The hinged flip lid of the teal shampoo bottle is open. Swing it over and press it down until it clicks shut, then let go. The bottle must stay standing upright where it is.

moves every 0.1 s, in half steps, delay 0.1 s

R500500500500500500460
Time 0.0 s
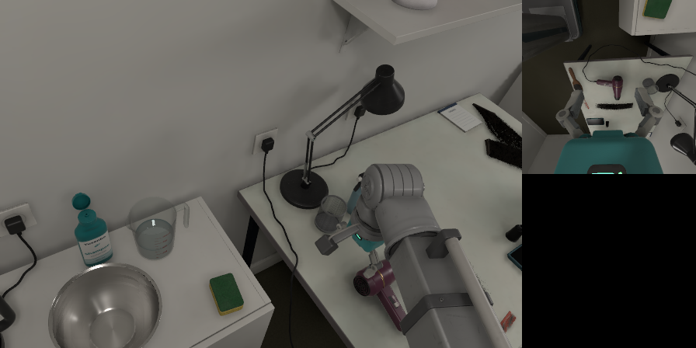C548 R564661350500600500445500584070e566612325

R482500510500502504460
R455500521498504508460
R430500534499506513460
R410498542497508516460
R404496546496510518460
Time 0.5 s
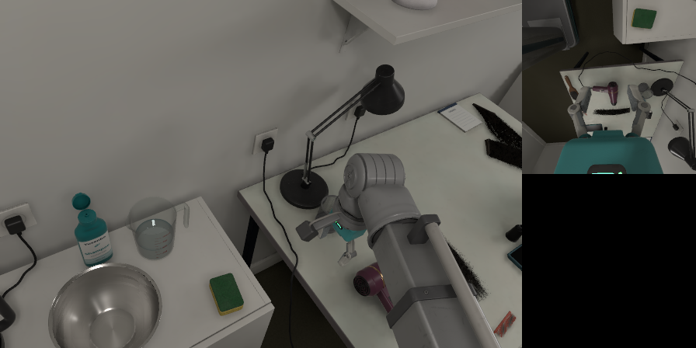C548 R553661355493600500448497586047e561612329

R404496546496510518460
R404494546497510521467
R404492546497510521500
R406492547495508520500
R406490547496508518500
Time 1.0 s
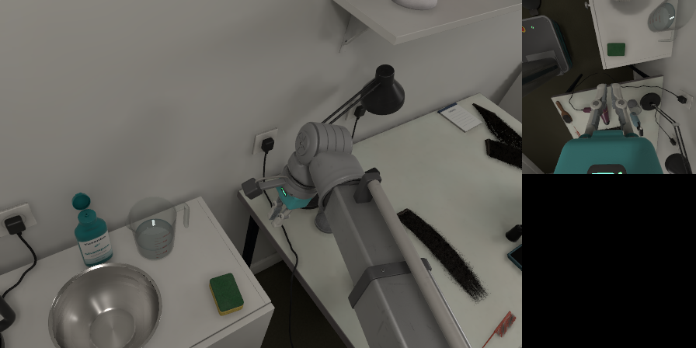C548 R527659368476597498458492590001e546612344

R404490546496510518500
R405488544493510519500
R407488545493508519500
R408488546493508519500
R408486546493508519500
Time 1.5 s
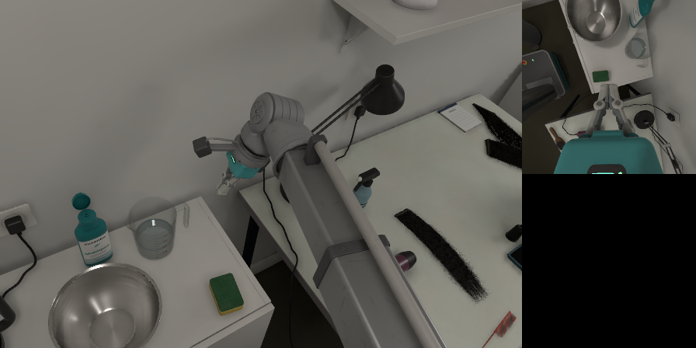C548 R502657381460592495467490594000e530612358

R406484547495508520500
R408482546493508519500
R408482546493508519500
R410482547493508519500
R410480547492508518500
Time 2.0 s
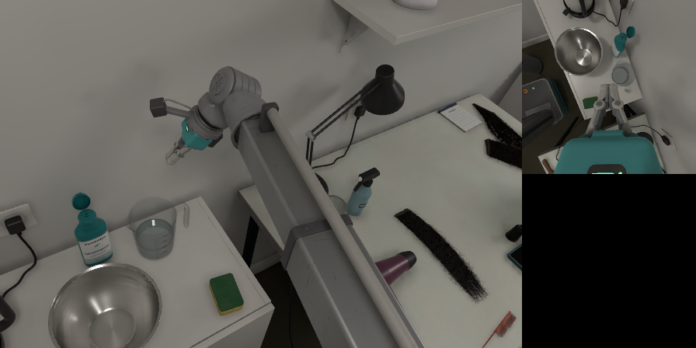C548 R477652394444583494475490596000e514612372

R410480547492508518500
R412478548492508518500
R412478548492508518500
R413476546492506518500
R413476546492506518500
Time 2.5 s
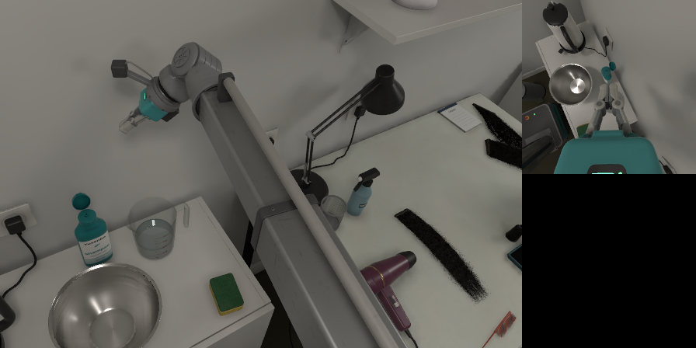C548 R453647407431572492484495599000e497612387

R415474547492506518500
R425476543493506516500
R438480535494506513500
R462486520496504509500
R485492509
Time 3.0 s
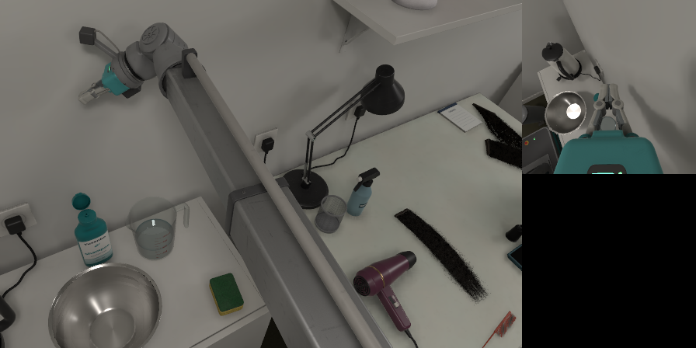C548 R433642419421560491489500599000e482612399

R499498502
hold
hold
R500502500
R500508500e500508500
R500518500e500518500
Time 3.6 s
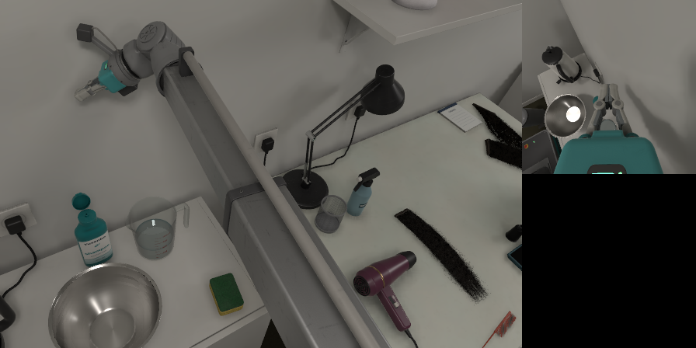C548 R432641419420560492490500599000e481612401

R500528500e500528500
R500536500e500536500
R500544500e500540500
R500552500e498544499
R500558500e496544500
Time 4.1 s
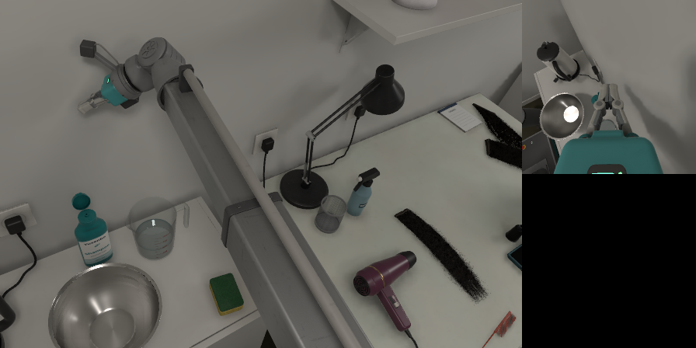C548 R432651419420560492490500599000e481620401

R501556498e496544500
R501550498e498544499
R500552500e497544501
R500552500e499544502
R500550500e499544502
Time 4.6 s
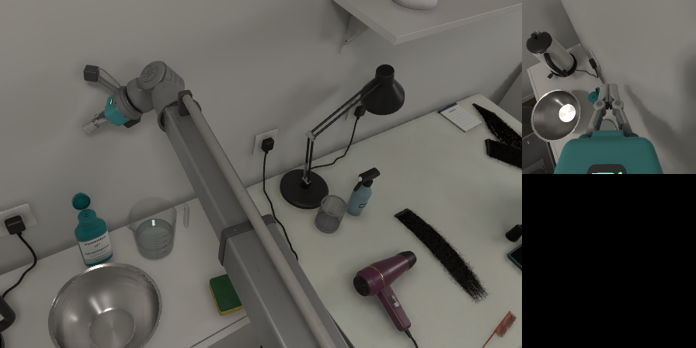C548 R432664419421561492490500599000e481633401

R500550500e499544502
R500550500e499544502
R500552500e499544502
R500552500e499544502
R500550500e499544502
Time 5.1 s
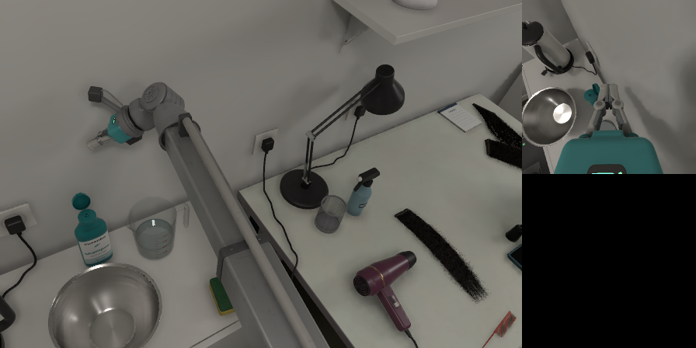C548 R432676419421561492490500599000e481645401

R500552500e497544501
R500552500e498544499
R500552500e497544501
R500550500e500544500
R500552500e498544499
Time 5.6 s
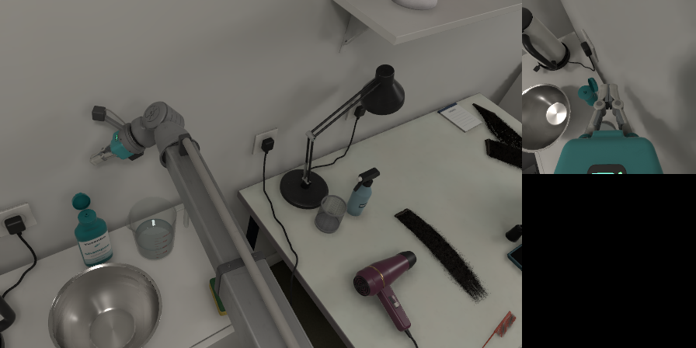C548 R432689419421561492490500599000e481658401

R500550500e500544500
R498550499e498544499
R500550500e500544500
R500548500e500544500
R500542500e502544501
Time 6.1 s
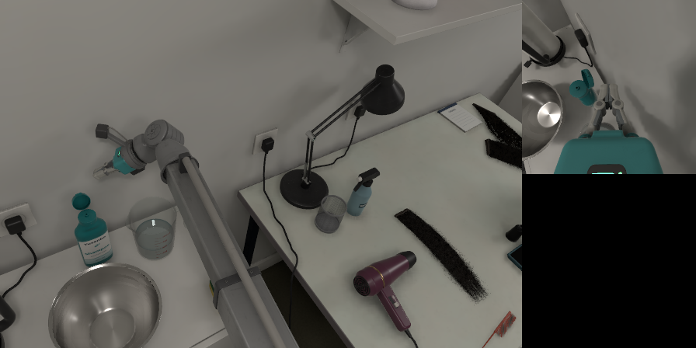C548 R432701419421561492490500599000e480670401

R500534500e504538500
R500522500e502524501
R501510498e500510500
hold
hold
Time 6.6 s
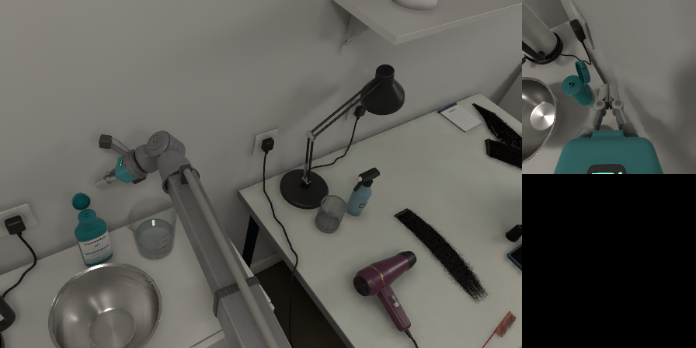C548 R432708419420559492490500599000e481679401

hold
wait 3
R471506491501500494500
R444512483501500489500
R443512480502500490500
R462508483501500494500
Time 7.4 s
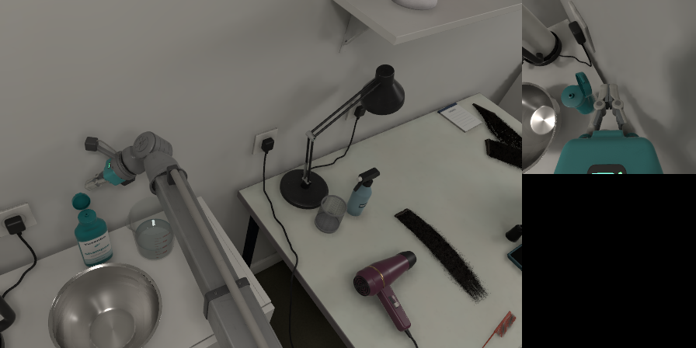C548 R424709417423563492489500599000e475678399

R483502484
R493500481499500502500
R504494482500500504500
R510490483499500506500
R513488482498500508500
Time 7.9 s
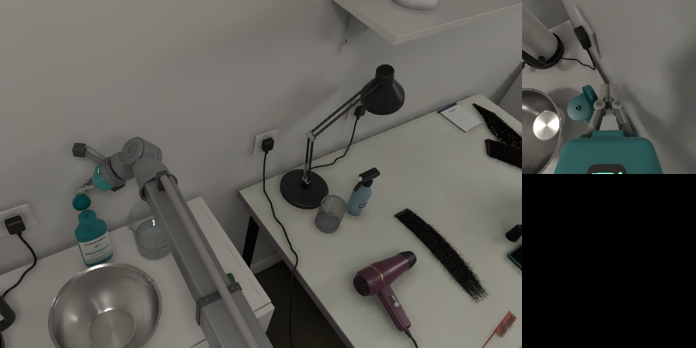C548 R422709412423563492489500599000e470679395

R514488480499500511500
R514490480
R514492478500500504500
R513496477
R514502478
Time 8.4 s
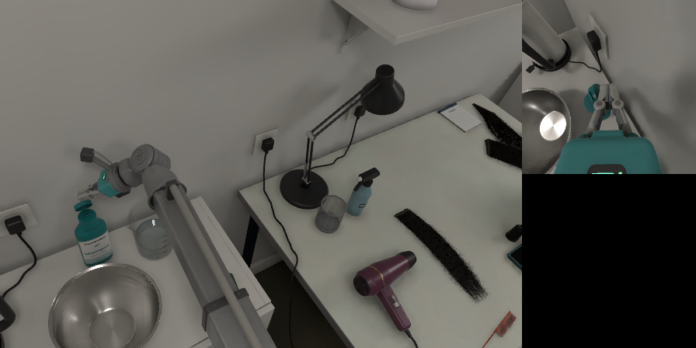C548 R425707407419558492490500599000e475678389

R514506480500500496500
R514510480500500491500
R511512481501498489500
R510516483501498487500
R507518490501500487500
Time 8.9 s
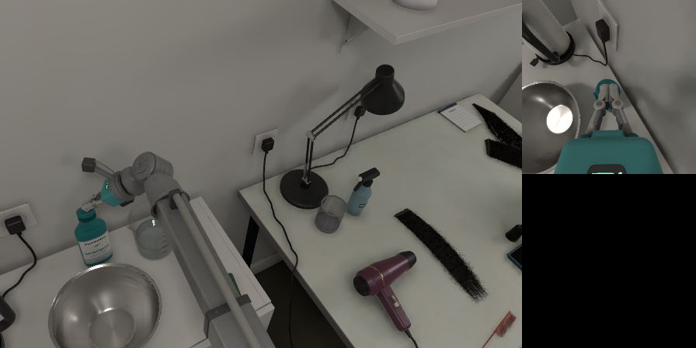C548 R429709401423563491489500599000e478678384

R503516493501500487500
R499514497502500490500
R497514503502500492500
R496512505501500494500
hold
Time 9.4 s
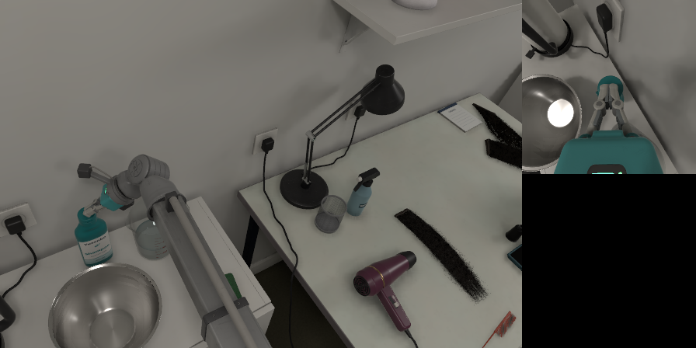C548 R430711400428569493489500599000e476678382

hold
R497502503499500502500
R502492501498500510529
R508480502497500516500
R522470501497500521540
R538472504498500519540
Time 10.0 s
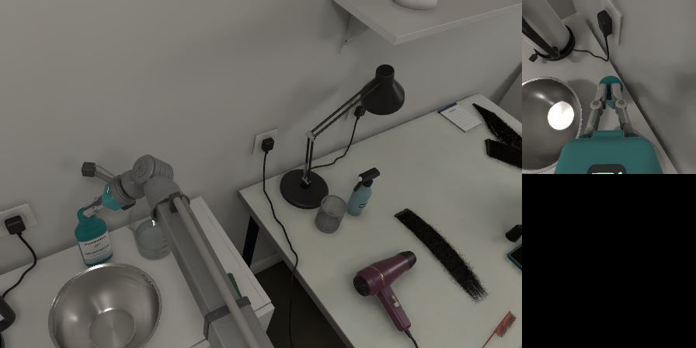C548 R430710400423564492489500599010e479679382

R549476507499500517540
R560480508499500513540
R561486506498500510533
R555490505499500506500
R542494504500500504500
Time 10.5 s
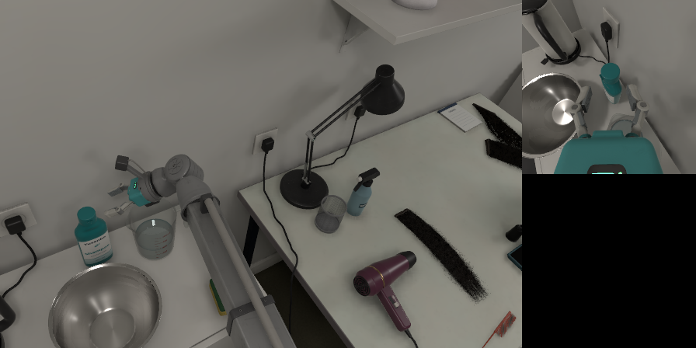C548 R445704402415552491489500599058e498678383

R522498504
hold
R500500500
hold
hold
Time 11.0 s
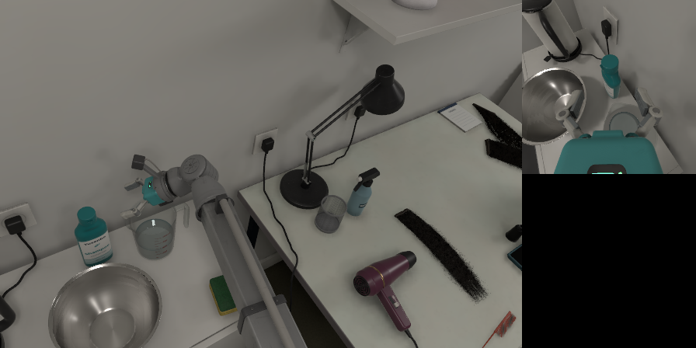C548 R450703402414551491489500599069e501678384

hold
hold
hold
hold
hold
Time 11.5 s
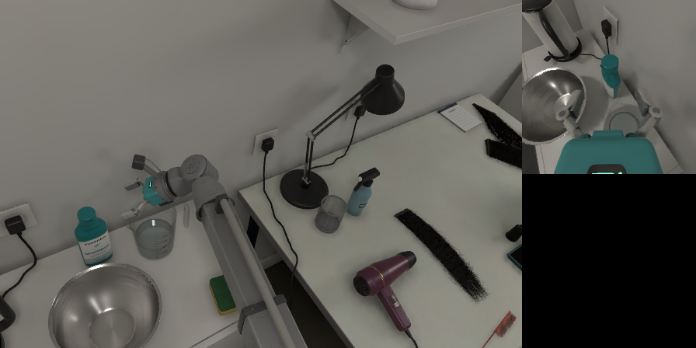C548 R450703402414551491489500599069e501678384

done
